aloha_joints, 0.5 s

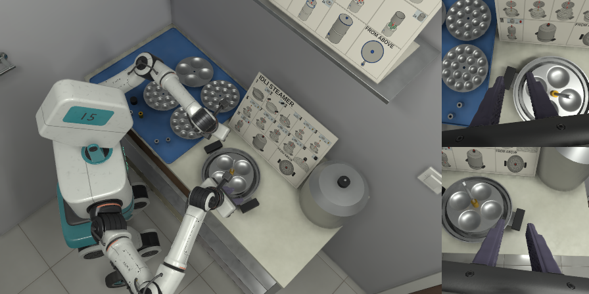R joints 144 64 -115 117 -77 72 32, 482 -244 1094, 54 20 -82, 35 -94 0, 38. L joints 125 1 -98 73 -79 102 107, 503 17 1090, 33 27 -90, 64 -77 0, 38. Torso joints 289. Base. Camera 210 -675 2394, 19 43 -88, 95 -30 6
[2.185, 0.012, -1.703, 1.266, -1.371, 1.785, 1.865, 0.30, 2.514, 1.113, -2.001, 2.037, -1.345, 1.256, 0.558, 0.30, 0.289, 0.000, 0.000, 0.000]

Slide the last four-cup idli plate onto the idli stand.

[2.186, 0.012, -1.703, 1.267, -1.371, 1.786, 1.865, 0.30, 2.514, 1.112, -2.001, 2.040, -1.346, 1.255, 0.562, 0.30, 0.289, 0.000, 0.000, 0.297]
